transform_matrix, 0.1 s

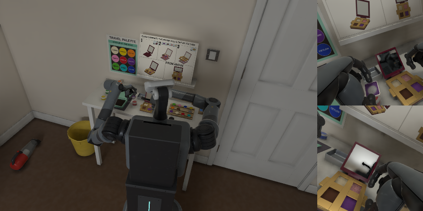R 588 86 38, 22 16 -96, 96 -23 18, 12, tips 17 26 107, 26 67 110, 6 43 74, -13 40 66. L 602 249 82, 4 -44 -90, -96 24 -16, 13, tips 17 -25 108, 26 -65 109, 6 -44 69, -13 -41 60. Base. Camera -677 -51 1021, 79 7 -61, 13 -99 6
right matrix: 0.190 0.958 0.215 0.588 0.961 -0.226 0.160 0.086 0.202 0.176 -0.963 0.038; gripper: 0.012; thumb: 0.017 0.026 0.107; index: 0.026 0.067 0.110; middle: 0.006 0.043 0.074; ring: -0.013 0.040 0.066
left matrix: -0.290 -0.956 0.038 0.602 -0.864 0.244 -0.440 0.249 0.411 -0.160 -0.897 0.082; gripper: 0.013; thumb: 0.017 -0.025 0.108; index: 0.026 -0.065 0.109; middle: 0.006 -0.044 0.069; ring: -0.013 -0.041 0.060
base: 0.000 0.000 0.000

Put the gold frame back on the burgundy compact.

right matrix: 0.043 0.973 0.228 0.589 0.964 -0.100 0.244 0.095 0.261 0.209 -0.943 0.045; gripper: 0.013; thumb: 0.016 0.025 0.108; index: 0.025 0.067 0.110; middle: 0.006 0.043 0.075
left gripper: 0.009; thumb: 0.017 -0.028 0.107; index: 0.026 -0.062 0.108
